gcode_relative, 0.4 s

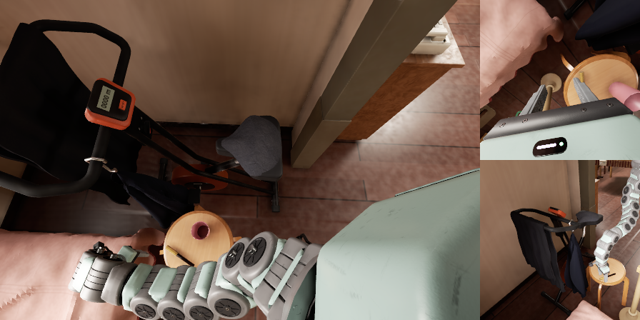R 599 75 590, -7 3 -100, -34 -94 0, 64. Base. Camera 229 -55 1510, 6 -36 -93, -99 -17 0

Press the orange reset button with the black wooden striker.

G91 G1 X-41.2 Y-23.7 Z-41.2 A1.1 B5.1 C-1.6 S63.6
